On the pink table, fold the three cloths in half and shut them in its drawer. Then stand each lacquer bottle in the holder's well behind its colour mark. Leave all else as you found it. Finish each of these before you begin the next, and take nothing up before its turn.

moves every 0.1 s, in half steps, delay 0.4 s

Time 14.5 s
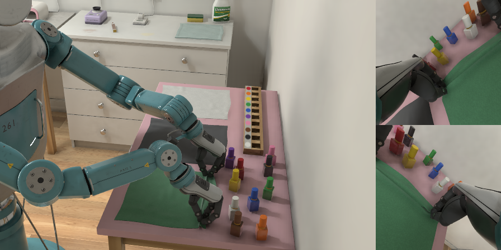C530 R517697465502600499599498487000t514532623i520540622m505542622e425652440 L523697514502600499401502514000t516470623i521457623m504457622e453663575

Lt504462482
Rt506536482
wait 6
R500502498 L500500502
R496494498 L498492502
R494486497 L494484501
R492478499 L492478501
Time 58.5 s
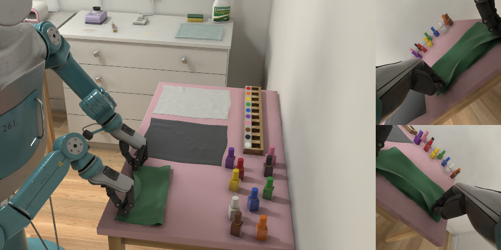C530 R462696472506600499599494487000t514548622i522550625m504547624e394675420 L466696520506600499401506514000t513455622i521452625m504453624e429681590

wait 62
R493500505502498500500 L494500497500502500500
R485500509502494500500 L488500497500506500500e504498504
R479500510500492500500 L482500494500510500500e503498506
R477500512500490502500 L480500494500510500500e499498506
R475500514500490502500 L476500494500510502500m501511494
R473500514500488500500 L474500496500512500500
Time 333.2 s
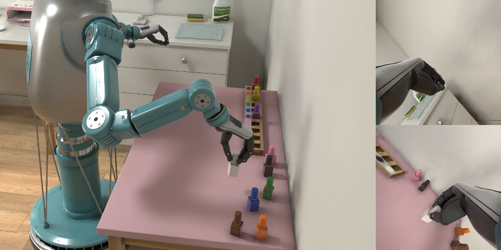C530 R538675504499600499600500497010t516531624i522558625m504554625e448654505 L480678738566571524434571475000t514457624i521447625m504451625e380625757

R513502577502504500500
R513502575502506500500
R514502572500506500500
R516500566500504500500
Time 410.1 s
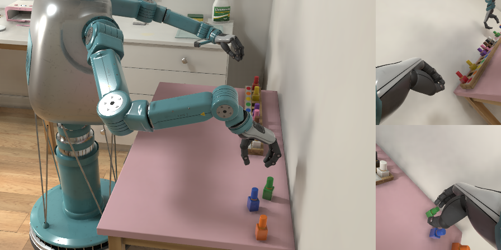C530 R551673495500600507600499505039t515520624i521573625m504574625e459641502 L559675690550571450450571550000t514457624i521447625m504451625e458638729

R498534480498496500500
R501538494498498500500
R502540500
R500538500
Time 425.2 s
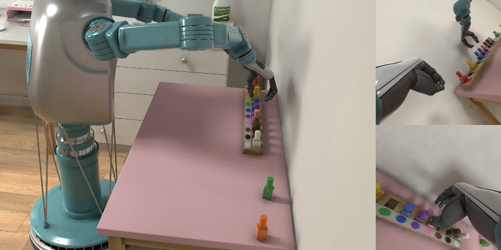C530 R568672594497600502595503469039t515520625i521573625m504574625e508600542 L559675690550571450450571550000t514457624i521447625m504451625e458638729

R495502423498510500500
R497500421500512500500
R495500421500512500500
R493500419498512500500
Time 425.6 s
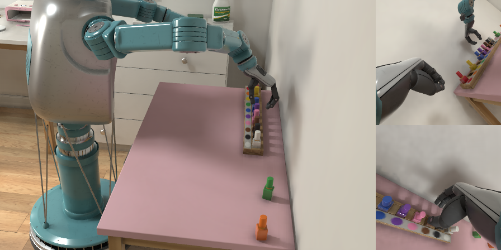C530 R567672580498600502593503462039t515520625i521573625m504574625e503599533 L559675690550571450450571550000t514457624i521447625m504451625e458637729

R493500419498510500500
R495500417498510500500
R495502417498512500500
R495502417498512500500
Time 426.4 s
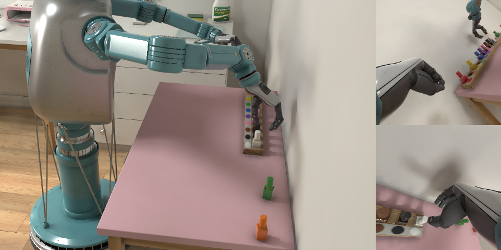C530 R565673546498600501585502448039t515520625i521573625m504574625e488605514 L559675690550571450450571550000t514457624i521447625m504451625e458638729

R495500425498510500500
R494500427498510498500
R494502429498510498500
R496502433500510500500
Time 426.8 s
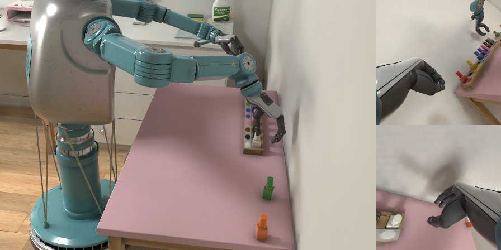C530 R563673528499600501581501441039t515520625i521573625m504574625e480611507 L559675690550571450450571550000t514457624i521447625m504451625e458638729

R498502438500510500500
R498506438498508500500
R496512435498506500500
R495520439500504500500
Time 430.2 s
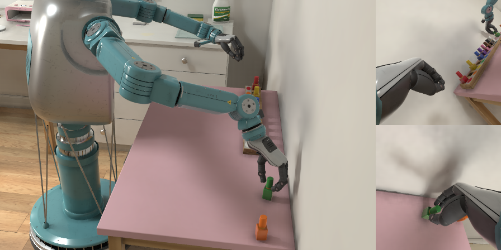C530 R561687491500600500571500430025t516528625i521567626m504568625e473619503 L559675690550571450450571550000t514457624i521447625m504451625e458638729

Rm500495500
Rt500500499i500500499m500495500
Rm500495500
Rm500497500
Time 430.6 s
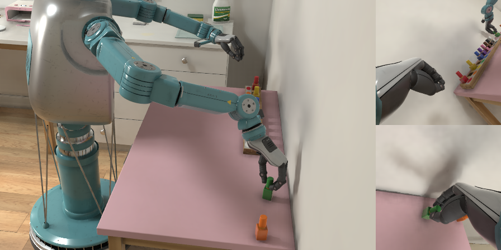C530 R561687491500600500571500430015t515532625i521561626m504561625e473619503 L559675690550571450450571550000t514457624i521447625m504451625e458638729

Rt500508498i500495499m500499499
Rt501512497i500493498m500499498
Rt501512497
Rt501512497i499492498m500497499
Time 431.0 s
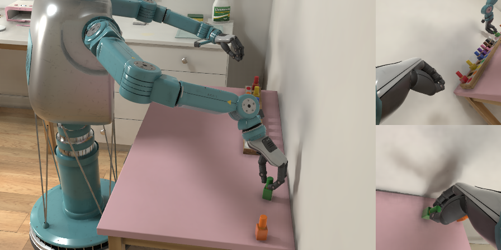C530 R561687491500600500571500430013t515531625i521562625m504556626e473619503 L559675690550571450450571550000t514457624i521447625m504451625e458638729

R500498500m500497499
R500486500
R500474500t501510497i499491497
R498470500
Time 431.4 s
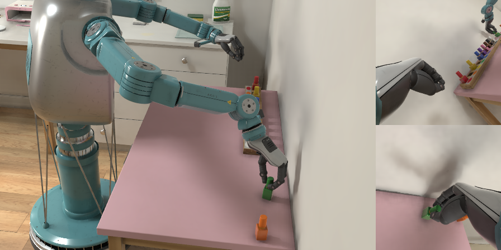C530 R561687491500600500571500430010t515533624i522561625m504556625e473619503 L559675690550571450450571550000t514457624i521447625m504451625e458638729

R494474501
R486476503500498500500e477512488
R475476506500496500500e467518487
R461480507500496500500
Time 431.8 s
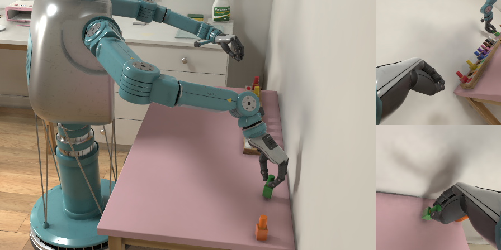C530 R561684491500600500571500430010t515534624i521561626m504556625e472619502 L559675690550571450450571550000t514457624i521447625m504451625e458638729

R451484510
R445488511500498500500t501511497i500491497
R443490513500496500500t501513496i500490496m500497498
R445494511t501514495i499489496m501496498
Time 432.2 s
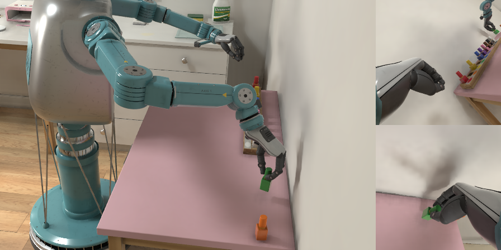C530 R558679492500600500572500431010t515534624i521561626m504555625e467622501 L559675690550571450450571550000t514457624i521447625m504451625e458638729

R453498510t501515495i499489496
R471500505
R490500501500498502500t501513496i499490497m500498499
Rt501510497i499491497
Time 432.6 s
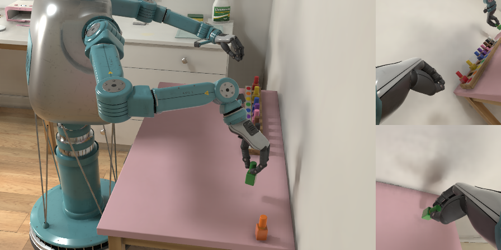C530 R547676494501600500574499432009t515534624i522560626m504555625e456631498 L559675690550571450450571550000t514457624i521447625m504451625e458638729

hold
hold
Re502508502
Re503530508
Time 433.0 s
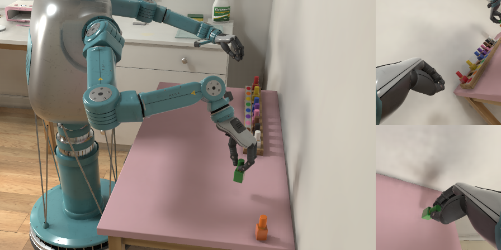C530 R540675496501600500574499433009t515534624i522560625m505555625e450635498 L559675690550571450450571550000t514457624i521447625m504451625e458638729

Re505546514
Re506554519
Re510552521
Re512552523
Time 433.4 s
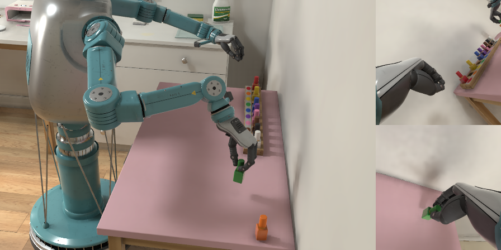C530 R540676496500600500575500433010t515534624i521561626m504555625e450636498 L559675690550571450450571550000t514457624i521447625m504451625e458638729

Re514552527
Re517552532
Re521552534
R500500500e523550536
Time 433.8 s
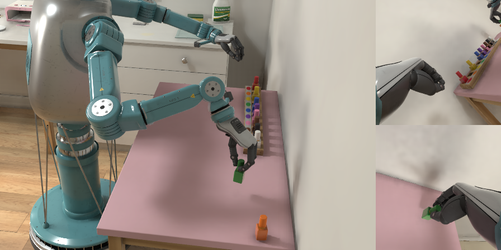C530 R540676496500600500575500433010t515534624i521561626m504555625e451646502 L559675690550571450450571550000t514457624i521447625m504451625e458638729

Re526548541
Re525538536
hold
hold
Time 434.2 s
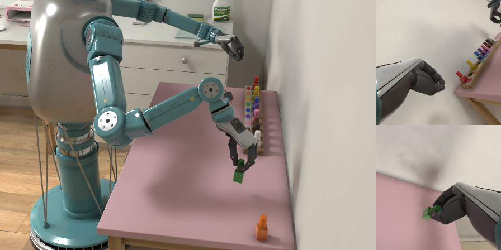C530 R540676496500600500575500433010t515534624i521561626m504555625e455657508 L559675689550571450450571550000t514457624i521447625m504451625e458638729

hold
R503498516
R503498532500498500500
R504498543
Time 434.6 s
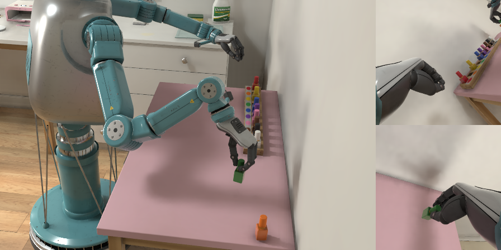C530 R540676496500600500575500433010t515534624i521561626m504555625e460665515 L559675690550571450450571550000t514457624i521447625m504451625e458638729

R504498547500498500500m500499500
R505498551500496500500
R507498555
R507498557502496500500
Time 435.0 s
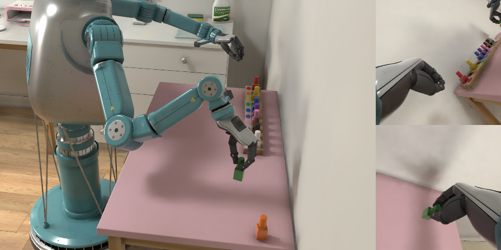C530 R541676499500600500575500434010t515534624i521561626m504555625e460665515 L559675690550571450450571550000t514457624i521447625m504451625e458638729

R507498561502496500500
R508498565500496500500m500498499
R508498567500496500500i499490496
R508498569500494500500t501512497i499489496
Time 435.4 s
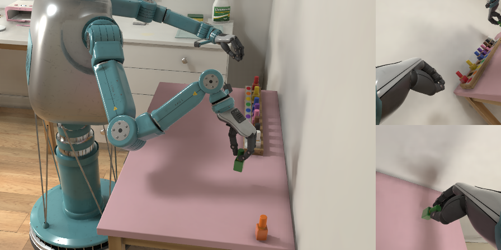C530 R542675510500600499576500435010t515534624i521561626m504556625e462666517 L559675690550571450450571550000t514457624i521447625m504451625e458638729

R508498571t502514496i499488496m500497499
R509498573502496500500i499487496
R511498577502494500500t502515495
R511498577500494500500i499487495
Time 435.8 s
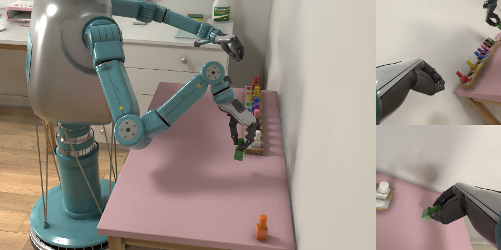C530 R543675523500600499578500438010t515534624i521560625m504555625e466667520 L559675690550571450450571550000t514457624i521447625m504451625e458638729

R509498579500494500500
R511498581502494500500e538490523
R513500583502494500500e540468504
R511500581500494500500e545454494
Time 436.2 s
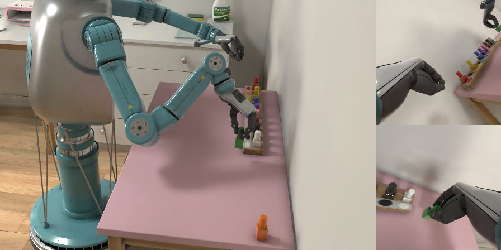C530 R545674539500600500580500440009t515534624i521560626m504555625e473667524 L559675690550571450450571550000t514457624i521447625m504451625e458638729

R511500581502494500500e548454500
R511500583502494500500e549458512
R511500583502494500500e550462523
R511500583502494500500e549466531
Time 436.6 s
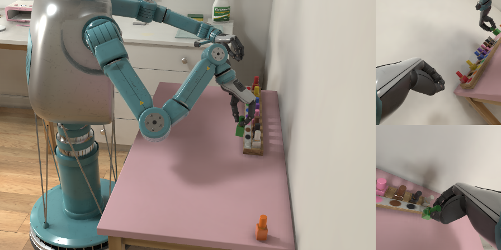C530 R548674556500600500583500444009t515534624i521560625m504555625e481665529 L559675690550571450450571550000t514457624i521447625m504451625e458637729

R511500583502494500500e547472540
R511500583502494500500e542476548
R511500581502494500500e538482552
R513500579500494500500e533488557
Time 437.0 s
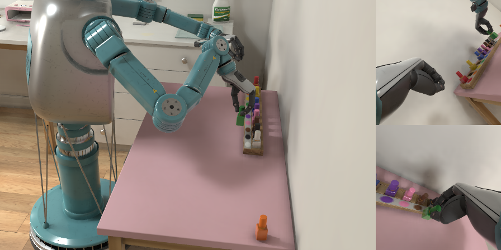C530 R550674574500600499585500447009t515534624i521560625m504555625e492656531 L559675690550571450450571550000t514457624i521447625m504451625e458638729

R513500577500494498500e529494561
R513500574502494498500
R514502570502494500500
R514500568500494500500t501512496i499489496m501499499
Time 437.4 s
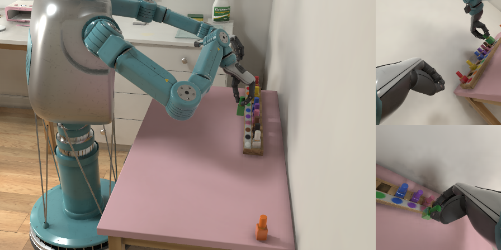C530 R552674589500600500587500450009t515534624i521560625m504555625e501651541 L559675690550571450450571550000t514457624i521447625m504451625e458638729

R516502564498494498500t501510497i499490496
R525504558497498492500
R533506553493500487500m500499500
R536508541491500485500t501512497
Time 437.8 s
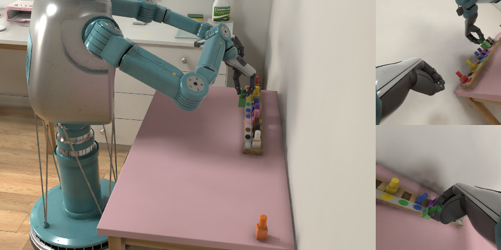C530 R555675607500600500589500455009t515534624i521560625m504555625e507650554 L559675690550571450450571550000t514457624i521447625m504451625e458638729

R534508527491500483500t501513496i500488496
R529510513491500483500t502515495m500498499
R524512506491500485500t502513496i499489496
R516518503493500489500t502510497i499491497m500499499
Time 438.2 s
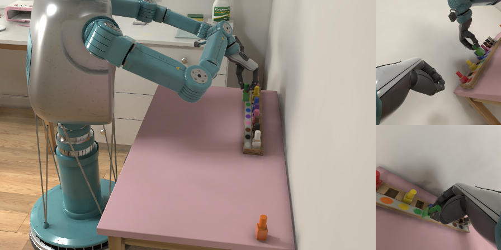C530 R560676620504600497590495456010t515533624i521560625m504555625e509649567 L559675690550571450450571550000t514457624i521447625m504451625e458638729

R506522503497500494500i499490497
R502516500
Rm500499500
hold
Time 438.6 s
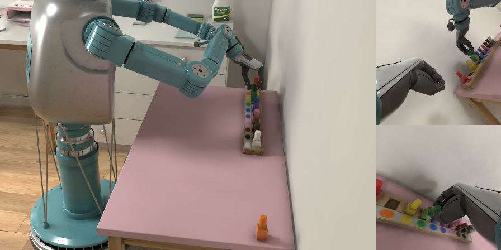C530 R567678624515598490589482457009t514534624i522560625m504555625e509648573 L559675690550571450450571550000t514457624i521447625m504451625e458638729

hold
R500502496498504502500
R501504494498506504500
R500506498e504494502
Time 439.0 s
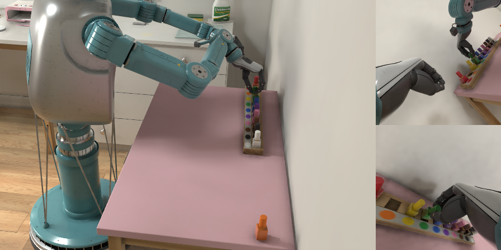C530 R568681624518598488588479458010t515533624i522560625m504556625e509650573 L559675690550571450450571550000t514457624i521447625m504451625e458638729

R500506500500502500500
R500504500
R500504500
hold
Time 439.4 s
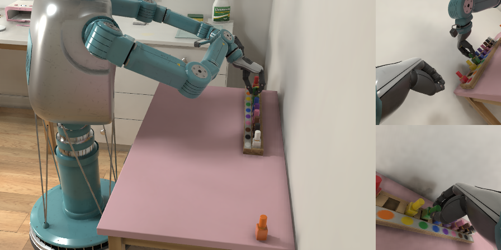C530 R568681623516598487587479456010t515533624i522560626m504556625e509650574 L559675690550571450450571550000t514457624i521447625m504451625e458638729

hold
R500502498t502513496i499488495m500498499
R500500498t502514496i498487495m500497499
R498500500
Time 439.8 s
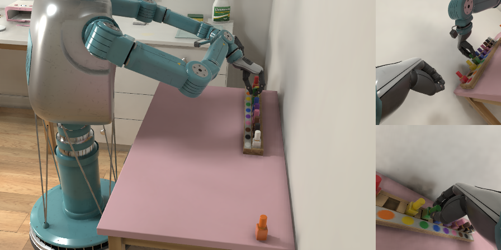C530 R568682623516598487587479455010t515534624i522560626m504556625e509649574 L559675690550571450450571550000t514457624i521447625m504451625e458638729

R498500502
Rt502510497i500491497m501500500
R500500502
hold
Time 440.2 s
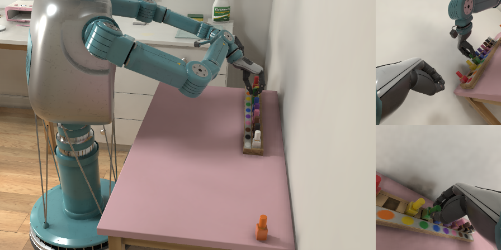C530 R568682623516598487587479455009t515533624i521560625m504555625e509649574 L559675690550571450450571550000t514457624i521447625m504451625e458638729

hold
R500500502500496500500
R500498502498494500500
R498498502
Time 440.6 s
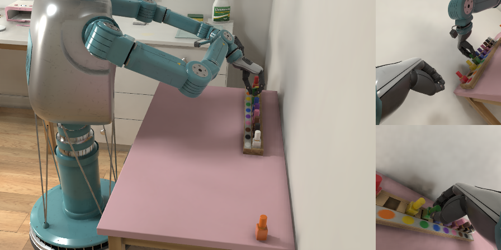C530 R568682623516598487587479455010t515533624i521560625m504555625e509649574 L559675690550571450450571550000t514457624i521447625m504451625e458638729

R496498504500498500500
R495500506
hold
R500504500
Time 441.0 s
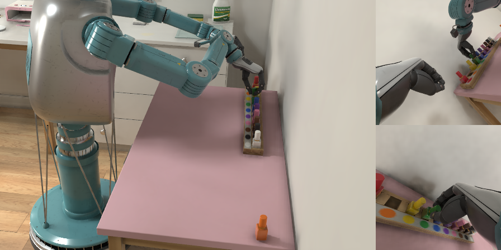C530 R568682624516598486588479457010t515533624i521560625m505555625e509649574 L559675690550571450450571550000t514457624i521447625m504451625e458638729

R500506500
R500508500
R500508500
hold
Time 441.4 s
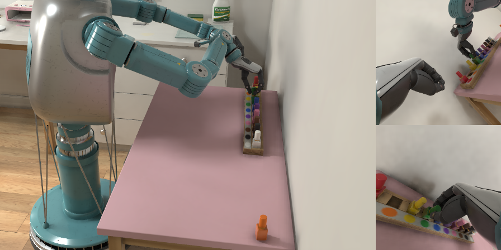C530 R567682624517598486588479458010t515533624i521560625m505555625e509649574 L559675690550571450450571550000t514457624i521447625m504451625e458638729

hold
hold
R504502496503500506500
R507504495509500511500
